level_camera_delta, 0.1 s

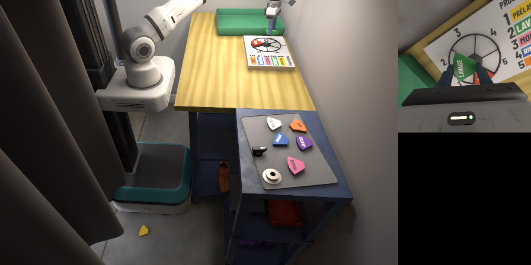R 390 555 1309, 9 99 -6, -48 -1 -88, 50. Base. Camera 1517, 0 72 70, 100 0 0

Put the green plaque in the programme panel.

R506503519501509500495 B500500500
